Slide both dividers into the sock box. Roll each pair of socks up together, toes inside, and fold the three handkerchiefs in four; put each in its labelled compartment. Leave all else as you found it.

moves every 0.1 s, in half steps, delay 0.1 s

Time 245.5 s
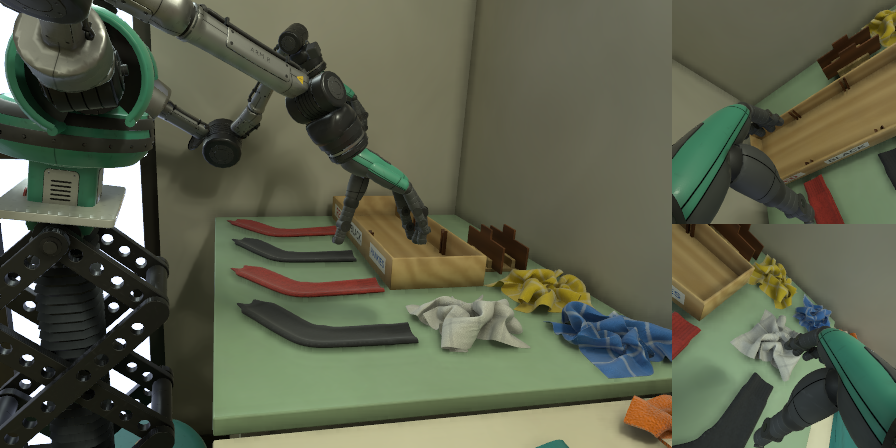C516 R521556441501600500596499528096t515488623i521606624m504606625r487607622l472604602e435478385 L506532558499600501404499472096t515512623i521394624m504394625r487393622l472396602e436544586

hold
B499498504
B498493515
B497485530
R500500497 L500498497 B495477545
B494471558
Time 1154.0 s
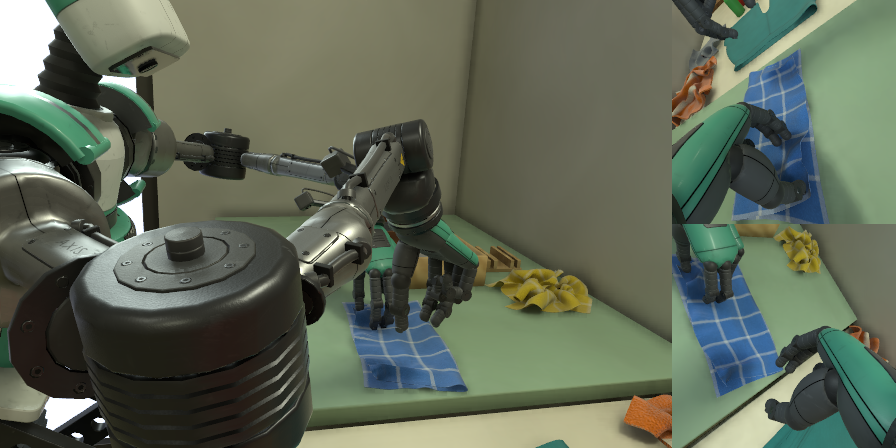C516 R530569398492599494575510566040t515519624i523574625m507574625r490540566l479539560e488532305 L520593451500600500462500592053t516488625i524420626m506420625r490460566l479460559e448543526

L498504503t500506500i500493500m500493500
L496504505
L496504505t499506499i500493499m499494500
L496504505
L498504506t499505499i500494499m500494500
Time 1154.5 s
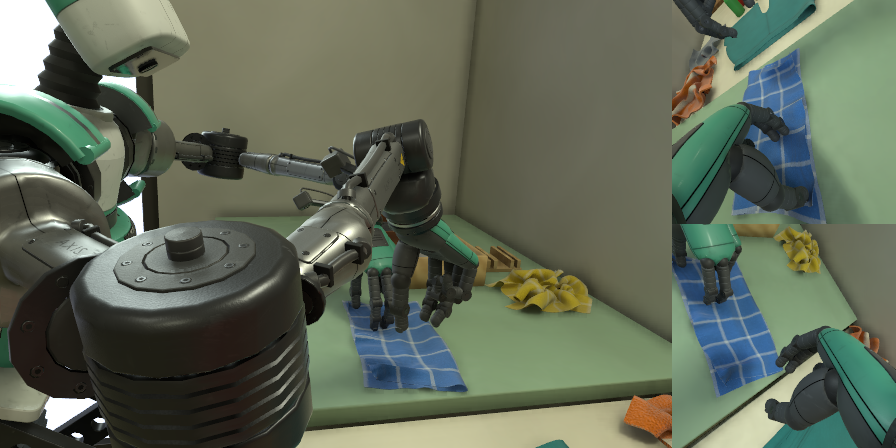C516 R530569398492599494575510566040t515519624i523574625m507574625r490540566l479539560e488532305 L519593452500600500462500592068t516495624i523411625m506412625r490460566l479460559e447543526

L498502506i501500500
L498502506t499505500i500501500m500494500
L496504505t500500501
L496504505t500500501i500498501m500494501
L496504505
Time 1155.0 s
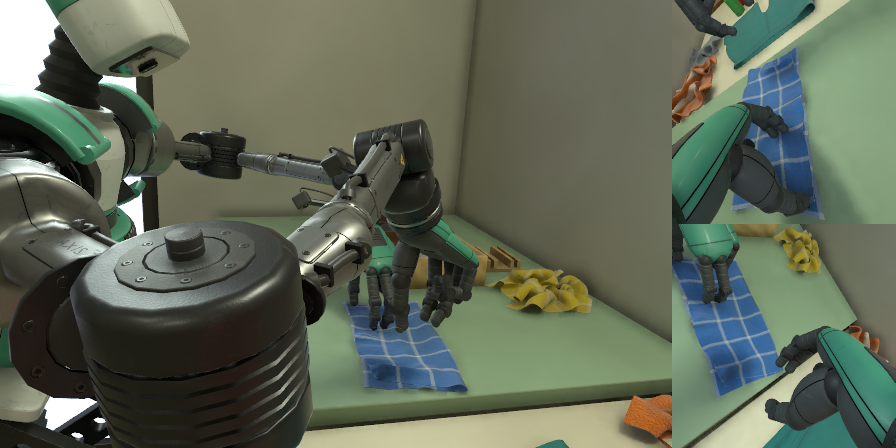C516 R530569398492599494575510566040t515519624i523574625m507574625r490540566l479539560e488532305 L519593454500600500462500592077t515500624i524409625m506406624r490460566l479460559e446543527

L496504505t500502500i500497500m500494501
L496504505
hold
L499504502t501502500m500498500
Lt501501500m500499500
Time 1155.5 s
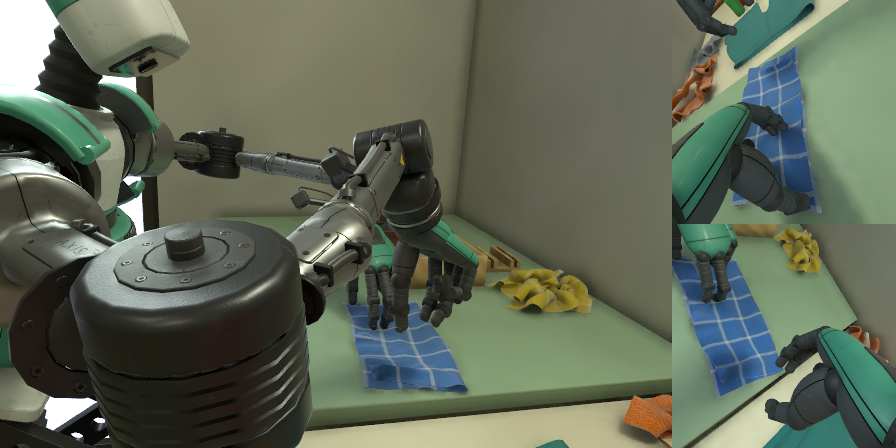C516 R530569398492599494575510566040t515519624i523574625m507574625r490540566l479539560e488532305 L518593455500600500462500592082t515501624i524406625m506402625r490460566l479460559e445543528

Lm500500501
Lt500499500m500501500
R502500501 Lt499500500i500499500
R516498505501506498500 L499492502
R530498510504510495500 L499478502t500501500
R539498511503512492500 L500468500502502501500m500501500
R539496514503512492500 L500468497t500497500i500503500m500503500
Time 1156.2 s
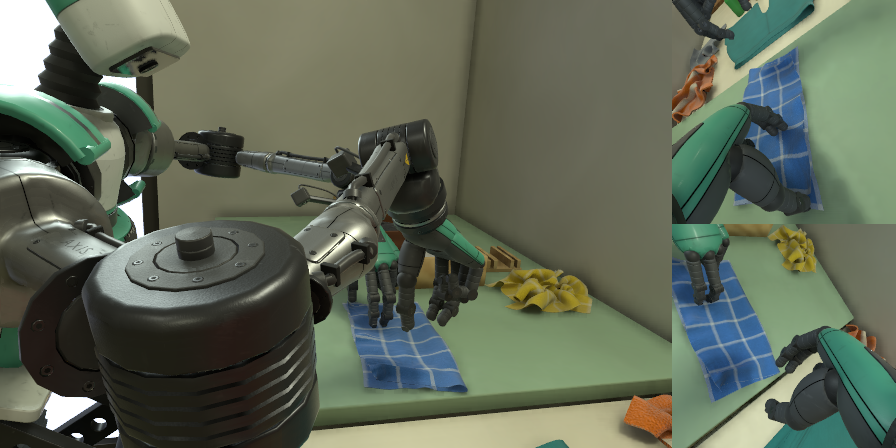C516 R533569399493600495577509563040t515519624i523574625m507574625r490540566l479539560e489532307 L518591455500600500462500592083t515502624i524405625m506403625r490460566l479460559e445542528

R541496515504512495500 L504476488500504503500i500502500m500502500
R543496519504512495500t500499500i500501500m500501500 L509486482499508502500t500492501i500504501m500504501r500500498l500500498
R546496519504512495500 L512494477500512500500t500497500i500504500m500505500r500501500l500501500
R546496519503512492500i500501500 L513494475500512500500t500498500i500502500m500501500r500501500
R545494520503512492500e518494526 L510494473500510500500t500495500i500503500m500502500r500500499l500500499
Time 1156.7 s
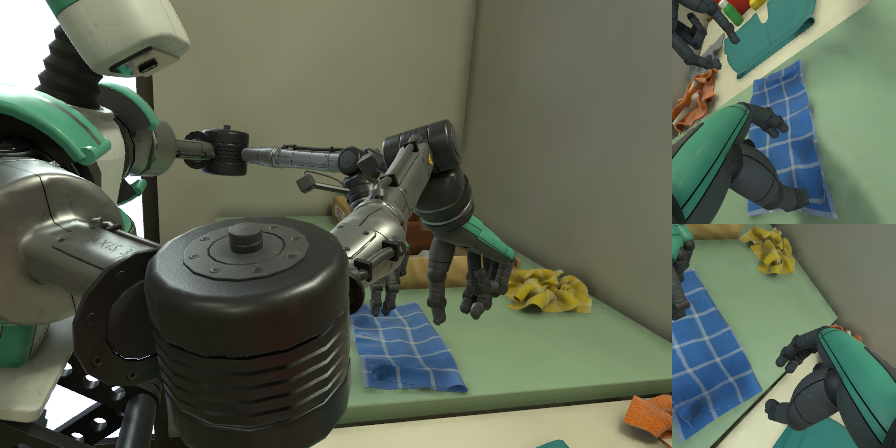C516 R544568403497600498583503555041t515519624i523575625m507575625r490540566l479539560e493533312 L520586452499600500467499594073t515496625i524409626m506408626r490460565l479461558e449541526

R543496519502512494500t500499500i500501500m500501500 L512492474500510500500t500498500i500503500m500504500r500499501l500500501
R545494520502512494500 L511492476500510500500t500497500i500505500m500505500
R545496520504512495500 L511492476500512500500t500498500i500504500m500505500r500500501
R546496519505512494500 L512494474500512500500t500497500i500505500m500505500
R544496518503512492500t500499500i500501500m500501500 L512494474500510500500t500495500i500505500m500505500
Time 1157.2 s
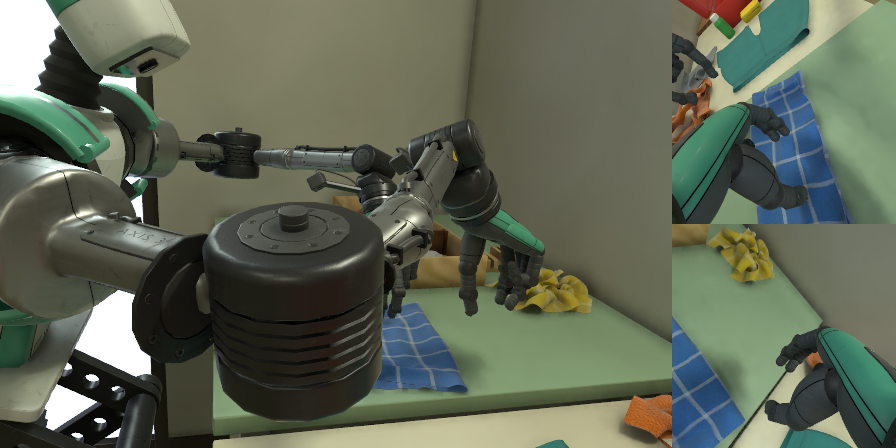C516 R555567408502600500589498546043t515518624i524576625m507576625r490540566l479539560e498532319 L523584445499600501476499597064t515493625i524415625m506413625r490460566l479461560e456542521

R543496519502512494500 L512494474501510498500t500497500i500505500m500505500
R542496521502510494500 L511494476501510498500t500497500i500504500m500505500
R534496515504508495500 L510500483500508500500t500497500i500503500m500504500
R524498511 L507508488500506500500t500497500m500503500
R517498507501504496500 L506512489498506499500t500497500e509500492
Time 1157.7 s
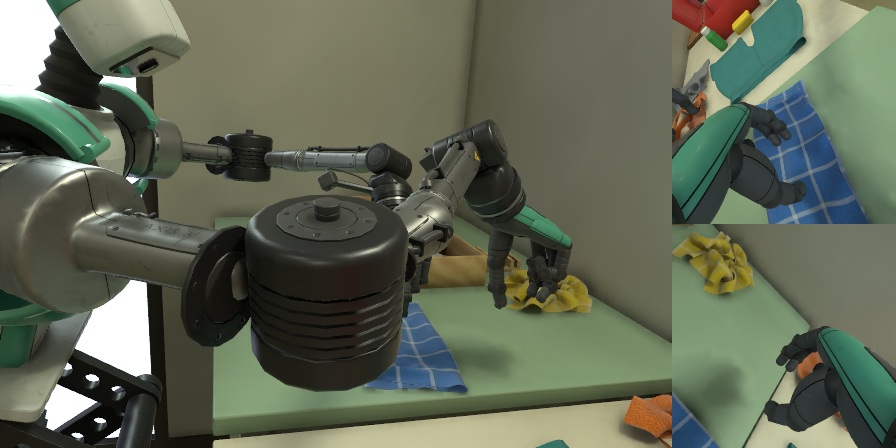C516 R566566413506600502592493538045t515517624i524577625m507577625r490540566l479539560e502533327 L526583440499600501484499599052t515488625i524421626m506421625r490460566l479461560e462542516

R516500509 L506512489498506499500t500497500i500503500m500503500l500500499
R516500509501502496500e504494511 L506512492500506500500t500498500i500501500m500501500
R517500507501502498500 L506512492500506500500t500497500i500502500m500502500
R515498506501504498500 L506512492500506500500t500499500i500499500m500499500
R514498508501502498500 L504512491l500500501
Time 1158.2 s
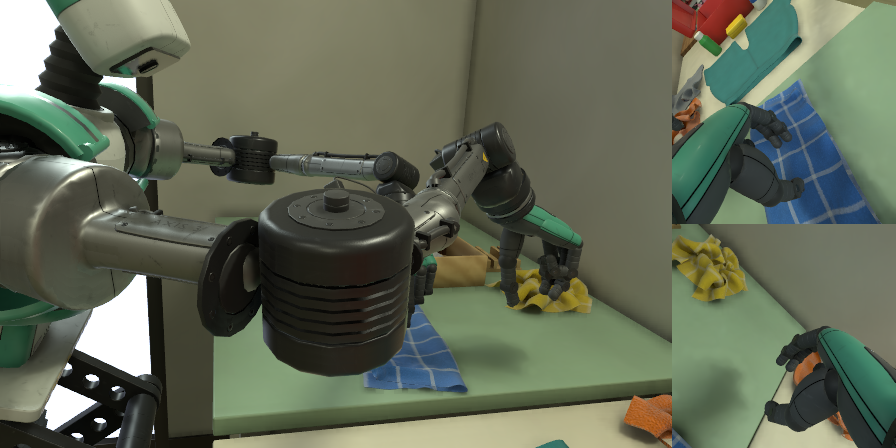C516 R571566415509600503593491536045t514517624i524577625m507577625r490540566l479539560e503532330 L527587437499600501490499599045t515484625i524424626m506423625r490460566l478461559e464543513

L503508492500504500500
R503500502501500498500
hold
hold
hold
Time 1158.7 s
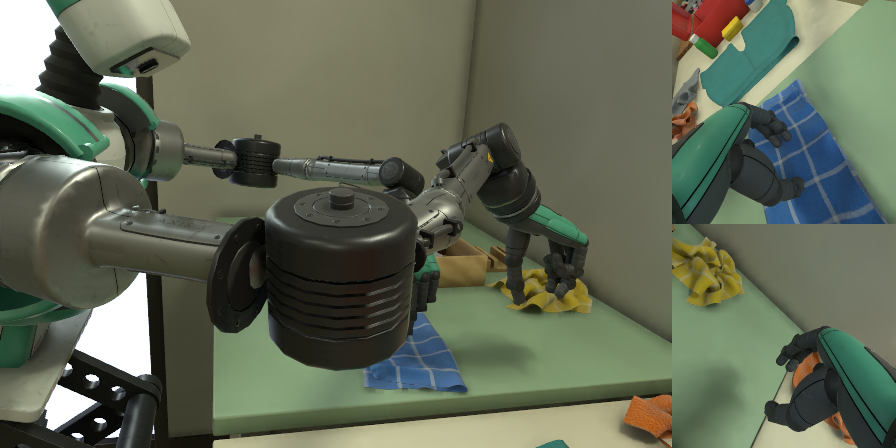C516 R573566416510599504593490535045t514517624i524577625m507577625r490540566l479539560e503532332 L528588436499600501492499600045t515483625i524423626m506423625r490460566l478461560e465544511

L498506499498498499500
L500514497
L498518496498498499500
L500516497
L498510499
L500504500498500499500
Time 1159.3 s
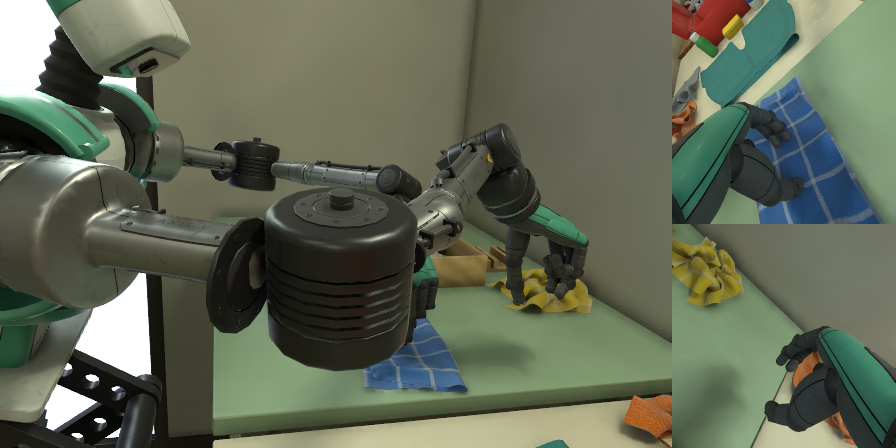C516 R573566416510599504593490535045t514517624i524577625m507577625r490540566l479539560e503532332 L528591435500600500491500600045t515483625i524423626m506423625r490460566l478461560e465545512

hold
hold
hold
L498502499
L498504499
L500508500
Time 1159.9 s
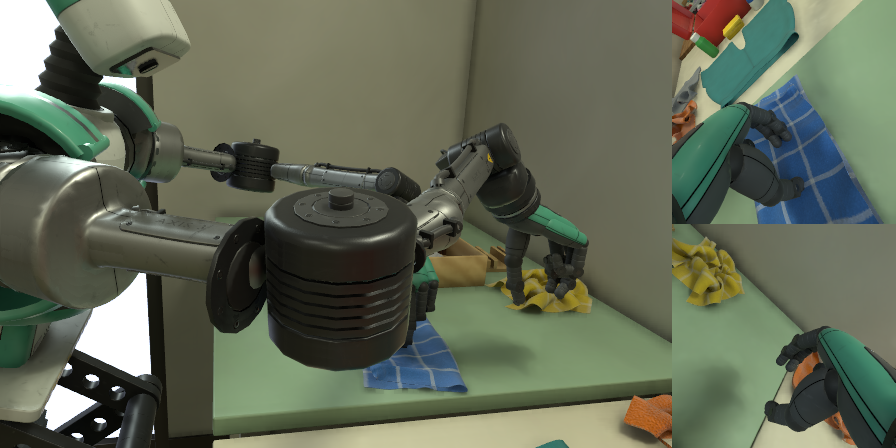C516 R573566416510599504593490535045t514517624i524577625m507577625r490540566l479539560e503532332 L528592435500600499491501600045t515483625i524423626m506423625r490460566l478461560e464546512

L500508500
L500510500t500501500
hold
hold
L499508502
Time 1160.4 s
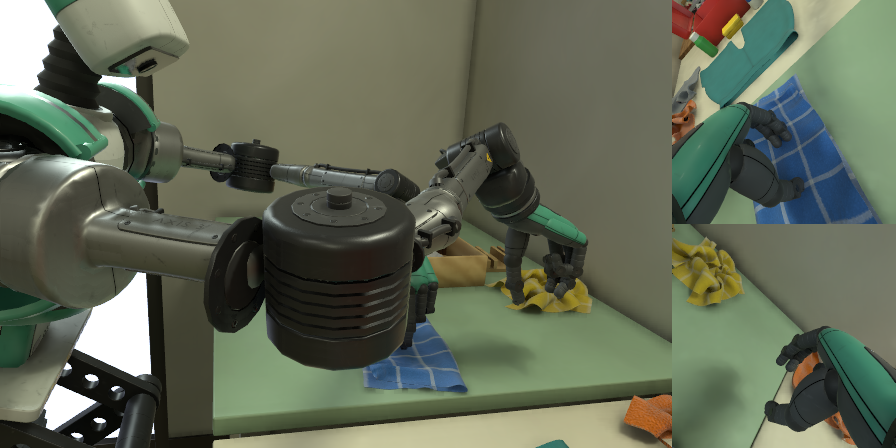C516 R573566416510599504593490535045t514517624i524577625m507577625r490540566l479539560e503532332 L528593435501600499491501600046t515484625i524423626m506423625r490460566l478461560e465546512

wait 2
Lt500498500i500502500m500502500
Lt500494499i500503499m500503499l501500499
Lt501487498i500506499m500506499r500500497l501500497
Lt501484497i499507499m500507498
Lt501485498i499507500m500506499r500500497l501500497
L500506500i500506499m500505499r500500497l501499497
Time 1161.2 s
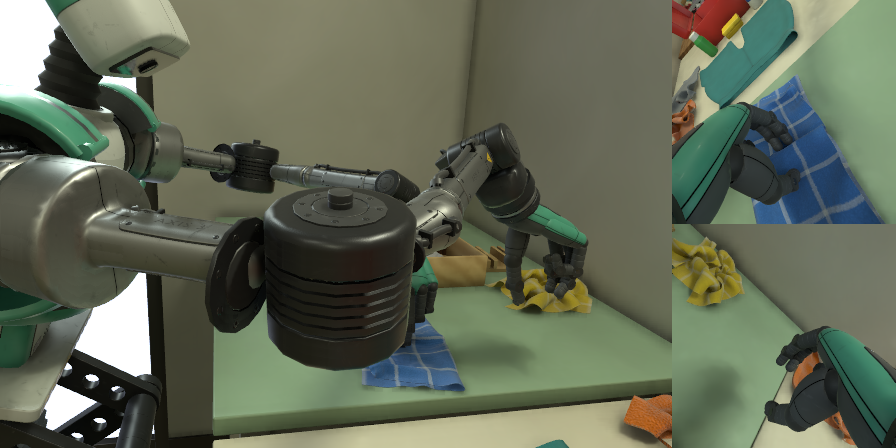C516 R573566416510599504593490535045t514517624i524577625m507577625r490540566l479539560e503532332 L528593435500600499491501600027t515471622i523429624m506430624r490460563l479461557e464546512

L500508503i500505500m500504500r500500497
L500508503t500500501r500500497l500500498
Lt500503501m500501501r500500497l500500498
Lt500504501r500499498l500499498
Ll500499499
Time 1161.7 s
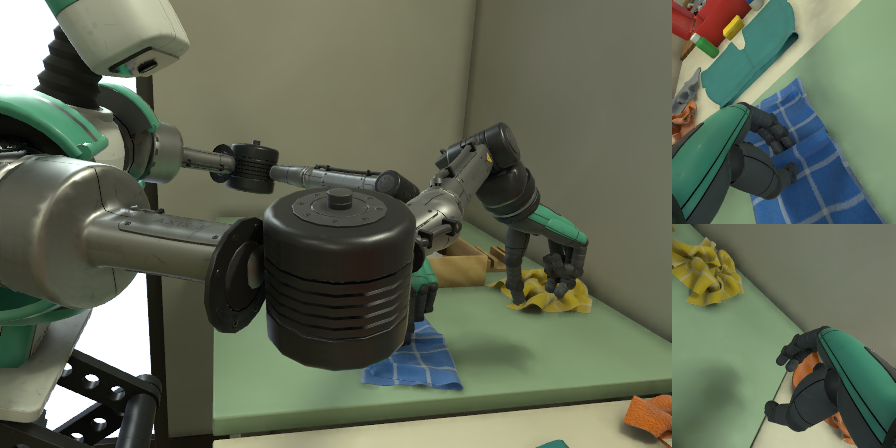C516 R573566416510599504593490535045t514517624i524577625m507577625r490540566l479539560e503532332 L528593435501600498491502600018t516467623i523433624m506434624r491460559l479461553e464546512

L500510503t500504501i500501501m500499501r499500501l500500501
Lt499505502i501500501r499500508l500501507
Lt500501500i500499500m500500501r500500507l500501506
L500510503t500494499i500502499m500503499r500499502l500500502
L500508503t501489497i499505499m500506498r500500497l501500497
Lt501487497i499506499m500507498r500500497
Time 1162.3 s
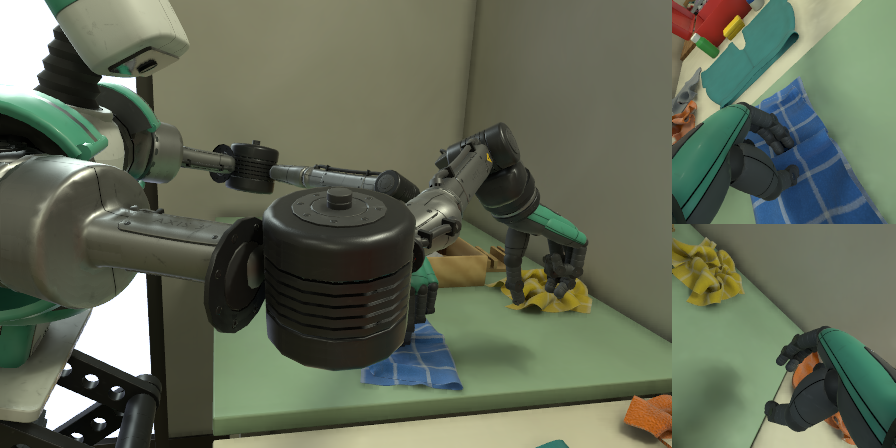C516 R573566416510599504593490535045t514517624i524577625m507577625r490540566l479539560e503532332 L528593435501600498491502600019t516468623i523433625m506435625r490459565l479461558e464547512

Lt501490497i499505499r500500497l501499498
L499508502t500493498i500504499m500504499r500500497l500499498
Li500504499l500500498
Li500505499m500504499r500499497l500500498
Lt500495499l500499498
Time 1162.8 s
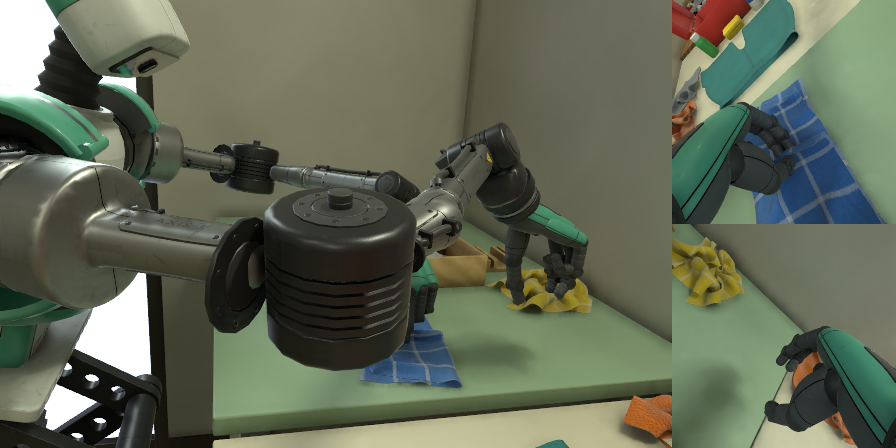C516 R573566416510599504593490535045t514517624i524577625m507577625r490540566l479539560e503532332 L528593435501600498491502600003t516457620i523438624m506440623r490460560l479460554e464547512

Lr500499498l500499498
L500510503i499505499m500504498r500499498
Lt501494498m500505498l500499499
L499508502i499506499r499499499
Lr499499499
L500510503
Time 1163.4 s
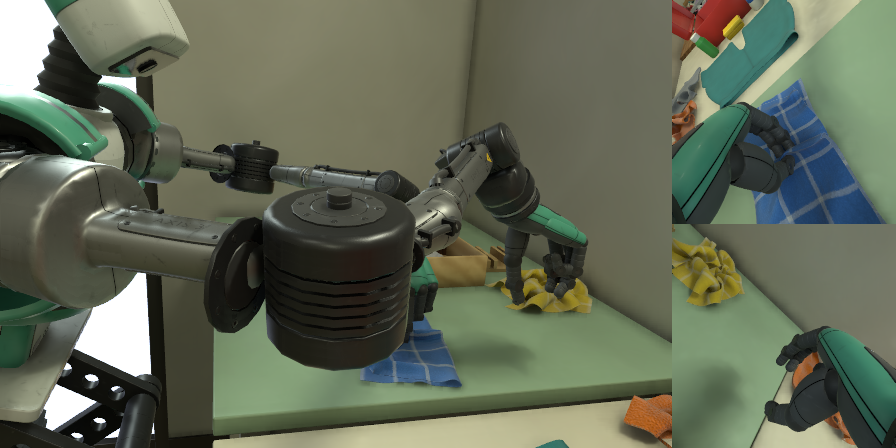C516 R573566416510599504593490535045t514517624i524577625m507577625r490540566l479539560e503532332 L528593435501600498491502600001t516457621i523439624m507441623r490458556l478458551e464547512

Lt500494498m499504499
hold
Li500506499
Lm500505498
Lt501494498
Li499506498
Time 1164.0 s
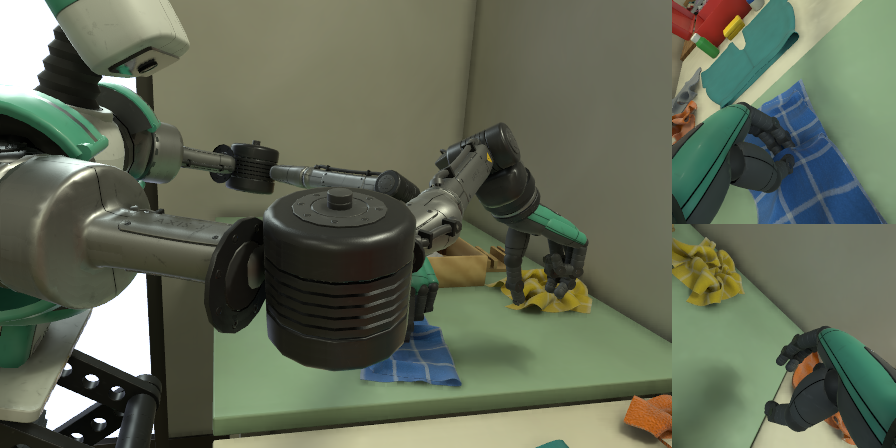C516 R573566416510599504593490535045t514517624i524577625m507577625r490540566l479539560e503532332 L528593435501600498491502600000t516456621i523440625m506443624r490457556l478458551e464547512

Lt500493498m500505498
L498504503
L499492504
L500480503i499507498
L500468500
L498466499502500501500t501493497m500506498
L498468499
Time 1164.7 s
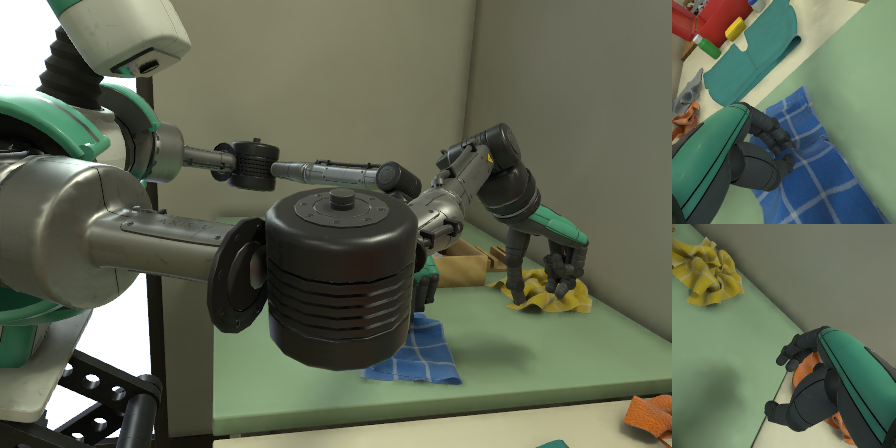C516 R573566416510599504593490535045t514517624i524577625m507577625r490540566l479539560e503532332 L528589435500600499491501600000t516455621i523441625m506443624r490457556l478458551e465545512

L500468500t501492497
L500468500
L500468500m499506497
L498468499
L498468499503500500500
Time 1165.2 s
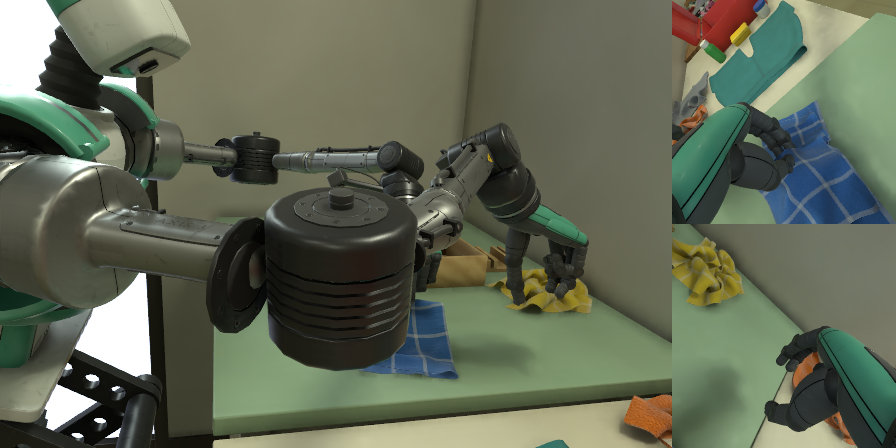C516 R573566416510599504593490535045t514517624i524577625m507577625r490540566l479539560e503532332 L528581435500600499491501600000t516455621i523441625m506443624r490457556l478458551e465542512

L500468500
L500468500
L500468500e506480499
L498468499
L500468500
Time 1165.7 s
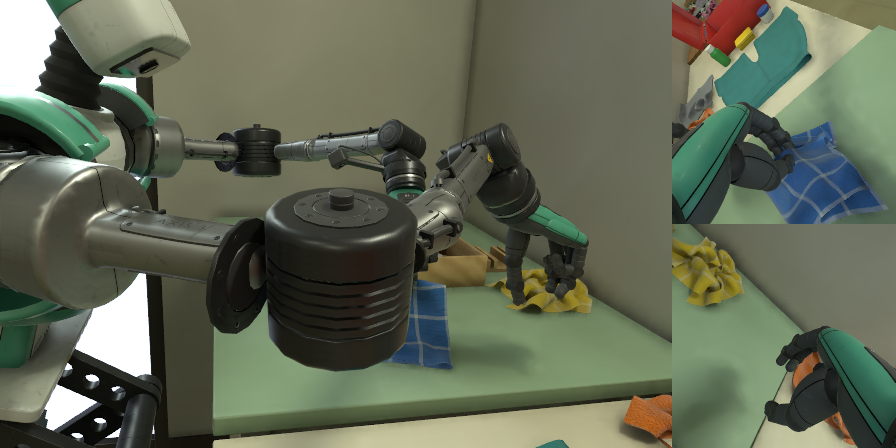C516 R573566416510599504593490535045t514517624i524577625m507577625r490540566l479539560e503532332 L528573435500600500491500600000t516455621i523441625m506443624r490457556l478458551e466539512

L500466500
L500468500502502501500
L498468499
L498468499
L500468500
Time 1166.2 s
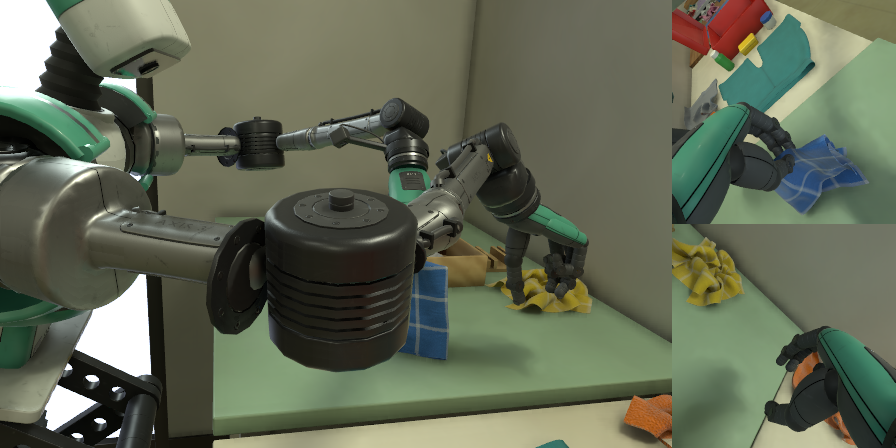C516 R573566416510599504593490535045t514517624i524577625m507577625r490540566l479539560e503532332 L528565435500600501492499600000t516455621i523441625m506443624r490457556l478458551e468535511

L500468500
L500474500
hold
hold
hold
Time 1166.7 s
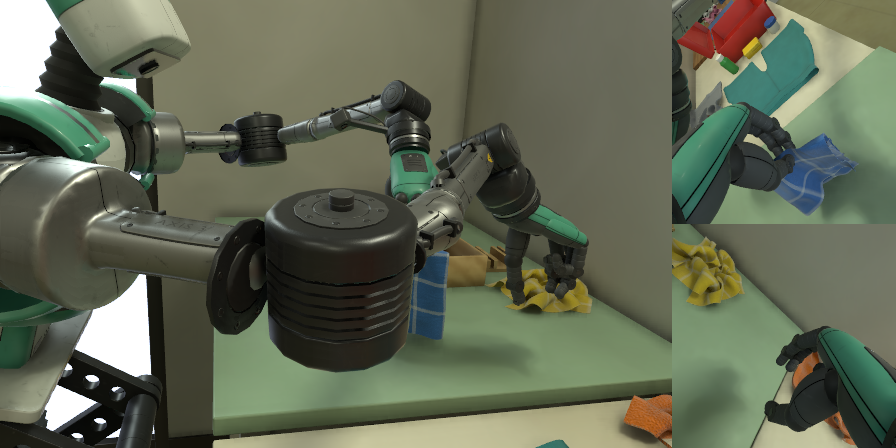C516 R573566416510599504593490535045t515517624i524577625m507577625r490540566l479539560e503532332 L528559435500600501492499600000t516455621i523441625m506443624r490457556l478458551e468533510

hold
hold
hold
hold
hold
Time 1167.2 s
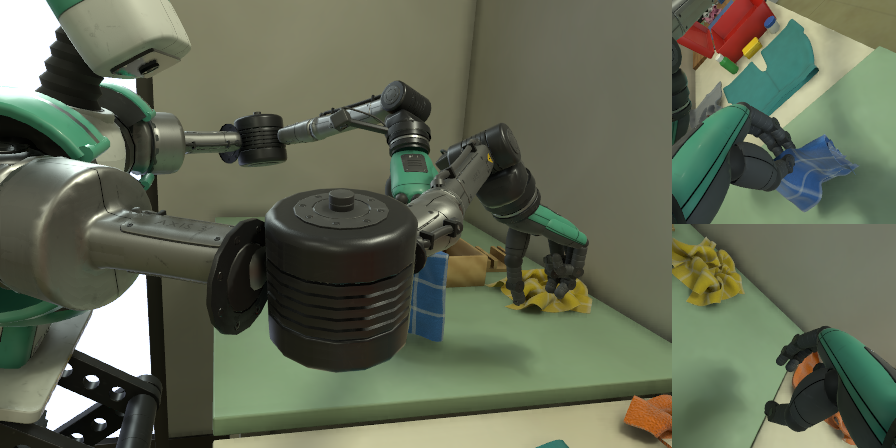C516 R573566416510599504593490535045t515517624i524577625m507577625r490540566l479539560e503532332 L528560435500600501492499600000t516455621i523441625m506443624r490457556l478458551e468533510

hold
hold
hold
hold
hold
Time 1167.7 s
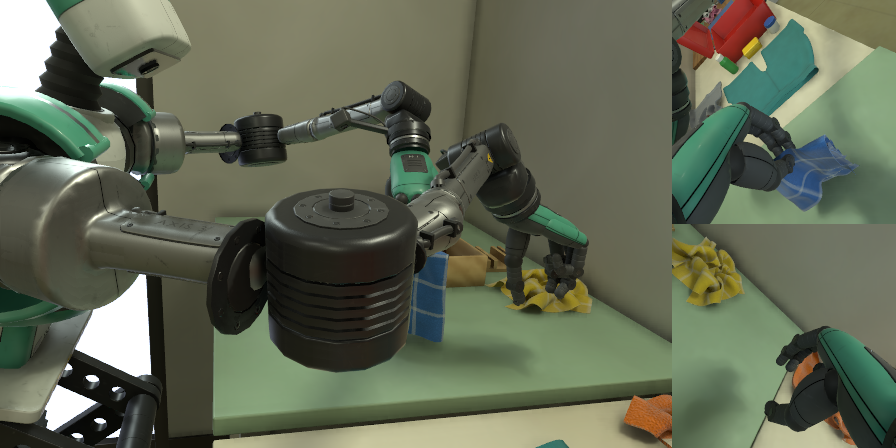C516 R573566416510599504593490535045t514517624i524577625m507577625r490540566l479539560e503532332 L528560435500600501492499600000t516455621i523441625m506443624r490457556l478458551e468533510

hold
hold
hold
hold
hold
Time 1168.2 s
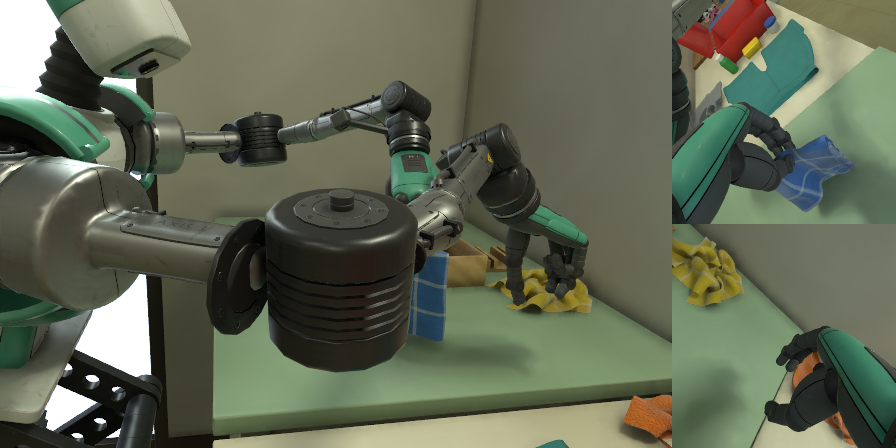C516 R573566416510599504593490535045t514517624i524577625m507577625r490540566l479539560e503532332 L528560435500600501492499600000t516455621i523441625m506443624r490457556l478458551e468533510

hold
hold
hold
hold
L494498518500486500500
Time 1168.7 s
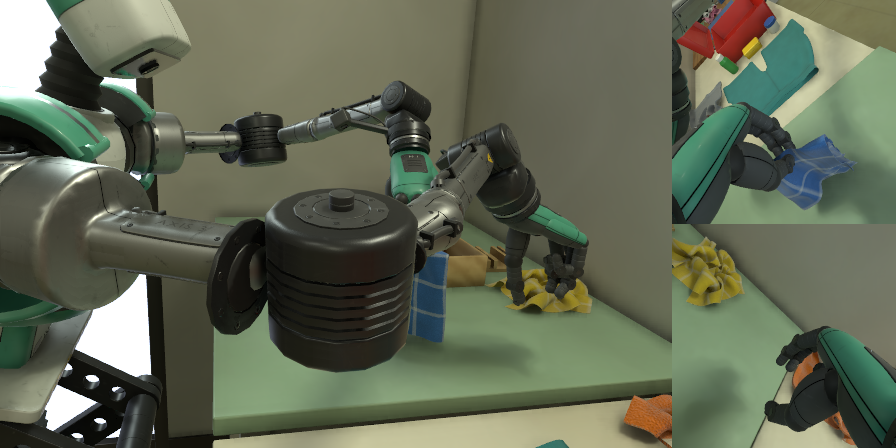C516 R573566416510599504593490535045t514517624i524577625m507577625r490540566l479539560e503532332 L528560435500600501492499600000t516455621i523441625m506443624r490457556l478458551e468533510

L488496536500472500500
L484496548500464500500e454492548
L484498548500466500500e451490546
L486498547500466500500
L487496545498466499500
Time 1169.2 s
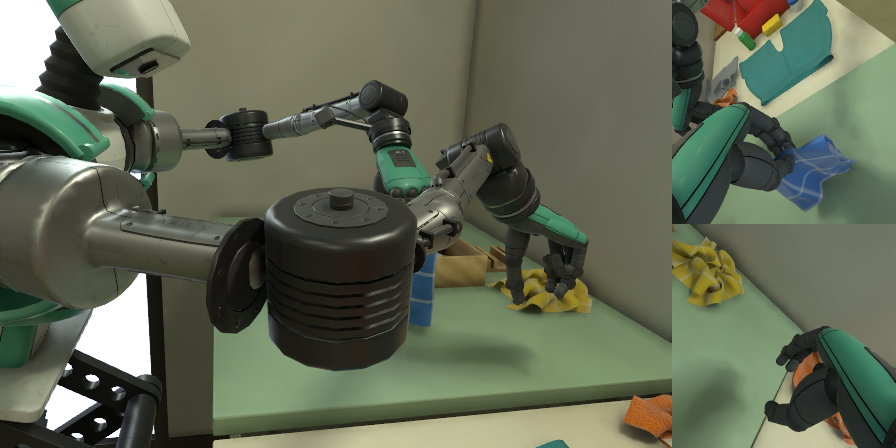C516 R573566416510599504593490535045t514517624i524577625m507577625r490540566l479539560e503532332 L525559444499600501468499595000t516455621i523441625m506443624r490457556l478458551e461532518

L487498545498466499500
L487496548500466500500
L487496548500466500500
L486496547500466500500
L484498545500464500500
